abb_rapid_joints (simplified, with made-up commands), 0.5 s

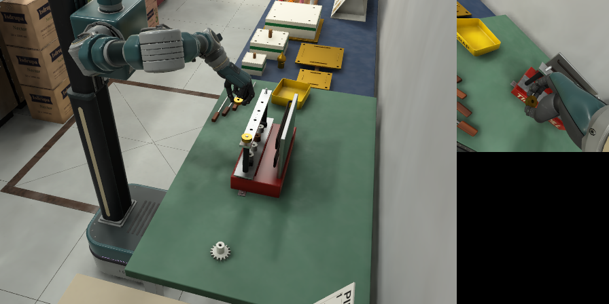R joints 115 27 -115 127 -118 71 -79, 454 14 147, -1 -1 -100, 99 10 -1, 21, tips 15 28 124, 25 63 125, 6 66 125, -10 43 56, -22 42 50. Torso joints 643. Base. Camera 733 -1131 918, -20 74 -65, 96 27 1
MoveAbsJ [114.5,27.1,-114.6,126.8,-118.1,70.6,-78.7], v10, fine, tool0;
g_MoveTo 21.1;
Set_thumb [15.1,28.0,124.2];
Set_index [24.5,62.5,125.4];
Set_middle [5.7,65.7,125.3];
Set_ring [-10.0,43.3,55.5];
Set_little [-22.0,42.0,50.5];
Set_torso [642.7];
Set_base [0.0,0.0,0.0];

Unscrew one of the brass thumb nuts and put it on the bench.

MoveAbsJ [99.5,16.8,-122.0,124.4,-127.7,85.9,-44.0], v300, fine, tool0;
g_MoveTo 6.2;
Set_thumb [17.2,48.1,118.1];
Set_index [22.7,52.2,122.4];
Set_middle [5.6,56.1,121.8];
Set_ring [-10.2,43.6,55.4];
Set_little [-21.2,41.1,51.2];
